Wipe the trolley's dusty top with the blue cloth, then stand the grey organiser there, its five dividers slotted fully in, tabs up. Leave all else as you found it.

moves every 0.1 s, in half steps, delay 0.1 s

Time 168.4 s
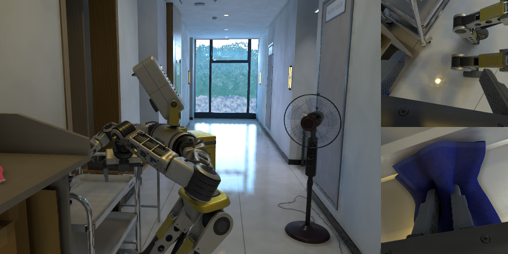C509 R326662634456589508519501598017e395574670 L442589514485584552596501527099e509573456

R520508681502528497500
R520508681502528497500
R520508681501528498500
R522508682501528498500
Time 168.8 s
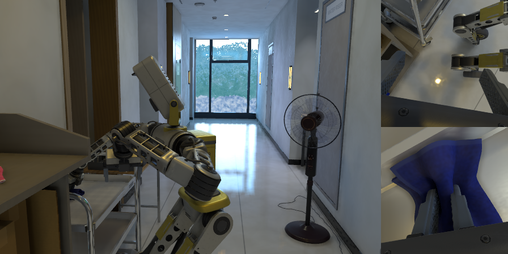C509 R329662671459590516536500593017e408574686 L442589514485584552596501527099e509572456

R521508679501526498500
R521508668501524498500
R518508652501524498500
R513506620501520498500
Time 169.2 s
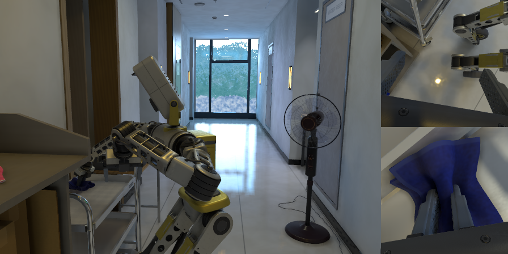C509 R333662707462590522551501586017e415575692 L442589513485584552596501527099e509572456

R515506584501514498500
R536508543498508495500
R554508510497504494500
R541508472497500494500
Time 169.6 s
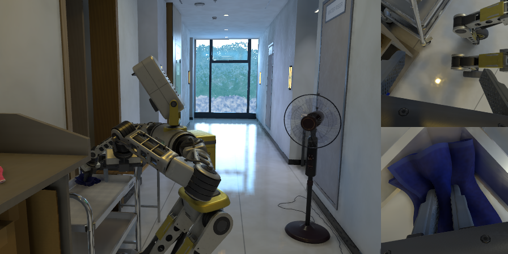C509 R337662725465590525559500581017e416576692 L441589513485584552596501527099e509572456

R514508439497494496500
R495508399497488496500
R488508367497484496500
R485508343499480497500e479496488
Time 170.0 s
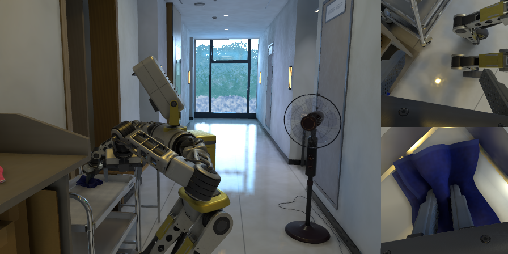C509 R341662714465591523555500583017e421573696 L442589514485584552596501527099e509572456

R484508328498476499500e466496479
R483508321498474499500e454502467
R483508321497474496500e442502456
R484508319497474496500
